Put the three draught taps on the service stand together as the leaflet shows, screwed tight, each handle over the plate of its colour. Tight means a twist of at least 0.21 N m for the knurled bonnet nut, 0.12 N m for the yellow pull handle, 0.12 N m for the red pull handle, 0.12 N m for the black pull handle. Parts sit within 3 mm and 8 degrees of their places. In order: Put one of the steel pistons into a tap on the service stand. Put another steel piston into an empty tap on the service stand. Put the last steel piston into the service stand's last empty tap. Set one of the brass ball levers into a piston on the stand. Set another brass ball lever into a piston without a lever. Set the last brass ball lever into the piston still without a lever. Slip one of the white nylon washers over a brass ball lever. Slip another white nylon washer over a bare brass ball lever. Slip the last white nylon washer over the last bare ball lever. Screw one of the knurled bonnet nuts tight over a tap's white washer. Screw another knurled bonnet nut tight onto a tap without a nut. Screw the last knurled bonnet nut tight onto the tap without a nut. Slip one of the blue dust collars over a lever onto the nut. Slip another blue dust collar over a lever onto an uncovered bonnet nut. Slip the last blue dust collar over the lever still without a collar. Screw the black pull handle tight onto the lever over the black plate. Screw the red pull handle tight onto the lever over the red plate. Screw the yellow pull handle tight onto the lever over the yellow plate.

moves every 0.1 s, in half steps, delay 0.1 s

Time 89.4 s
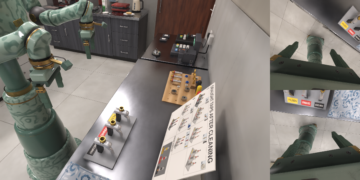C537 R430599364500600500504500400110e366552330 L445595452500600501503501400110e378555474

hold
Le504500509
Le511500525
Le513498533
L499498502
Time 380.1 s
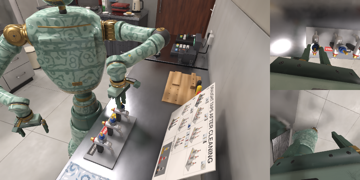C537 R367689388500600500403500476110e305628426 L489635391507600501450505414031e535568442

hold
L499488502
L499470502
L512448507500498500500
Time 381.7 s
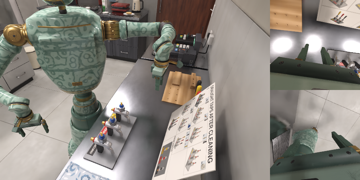C537 R367689388500600500403500476110e305628426 L541625420503600501458502409042e548572491

L599514552500494500500
L599514552500496500500
L597514553500496500500
L597514553500494500500
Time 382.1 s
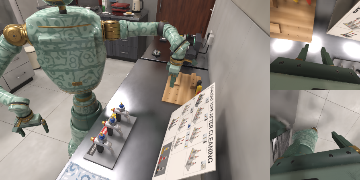C537 R367689388500600500403500476110e305628426 L559628430502600501461502408042e547574499

L598512551499494502500
L598514551500496500500
L598514551500496500500
L598514551500494500500
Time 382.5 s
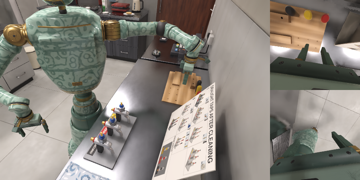C537 R367689388500600500403500476110e305628426 L583631443500600501464501407042e546575504

L598512551500494500500
L592514548
L586516544500496500500
L565520532
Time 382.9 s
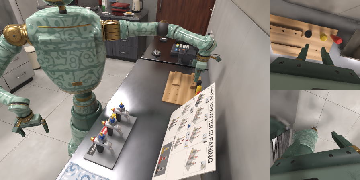C537 R367689388500600499403500476110e305628426 L600634453499600501467500406042e546575501

L538524518
L518520506
L506510501
hold
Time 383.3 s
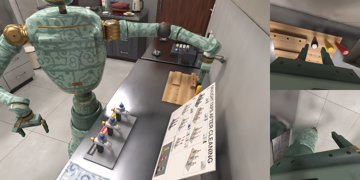C537 R367689388500600500403500476110e305628426 L607639456499600501468500405042e548575495

hold
hold
hold
L498500499
hold
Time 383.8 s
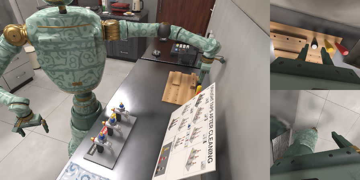C537 R367689388500600500403500476110e305628426 L607639456499600501468500405042e548575495

hold
hold
L501510503500498500500
L502524504
L503534502
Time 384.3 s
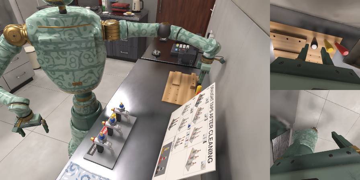C537 R367689388500600500403500476110e305628426 L607640456499600501469500405042e548575495

L503536502
L501530503
L499520502499500497500
L500510500
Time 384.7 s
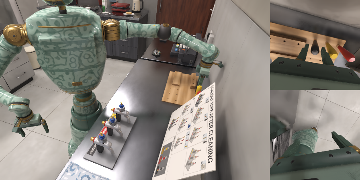C537 R367689388500600500403500476110e305628426 L608647457499600501469500405042e548576492

hold
hold
L500498500500500500476
hold
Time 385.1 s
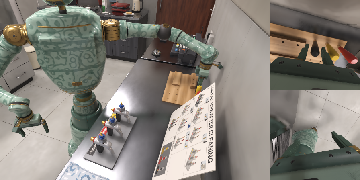C537 R367689388500600500403500476110e305628426 L608648457500600501469501405042e548577493

hold
hold
L499496502
L499486502
L500474500500500500490
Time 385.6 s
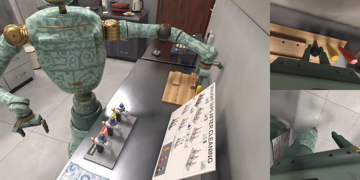C537 R367689388500600500403500476110e305628426 L608648457500600501469501405026e548577493

L500470500
L499472502
L499482502
hold
